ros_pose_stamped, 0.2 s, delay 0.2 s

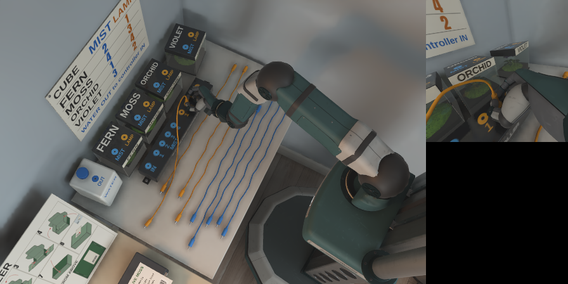R 698 -42 52, 68 47 -57, 58 -81 2, 3, tips 19 34 107, 18 57 108, 7 45 62. Base. Camera 253 470 1361, 19 -31 -93, -83 -56 2
pose: {position: {x: 0.6985, y: -0.0425, z: 0.0516}, orientation: {x: -0.840, y: -0.276, z: -0.447, w: 0.134}}
gripper: {position: 0.0025}
thumb: {thumb_x: 0.0190, thumb_y: 0.0336, thumb_z: 0.1066}
index: {index_x: 0.0185, index_y: 0.0569, index_z: 0.1076}
middle: {middle_x: 0.0065, middle_y: 0.0453, middle_z: 0.0622}
base: {forward: 0.0000, left: 0.0000, turn_left: 0.000}

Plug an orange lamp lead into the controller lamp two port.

pose: {position: {x: 0.6966, y: -0.0412, z: 0.0389}, orientation: {x: -0.842, y: -0.276, z: -0.444, w: 0.136}}
gripper: {position: 0.0001}
thumb: {thumb_x: 0.0193, thumb_y: 0.0507, thumb_z: 0.0966}
index: {index_x: 0.0225, index_y: 0.0398, index_z: 0.0968}
middle: {middle_x: 0.0066, middle_y: 0.0449, middle_z: 0.0626}
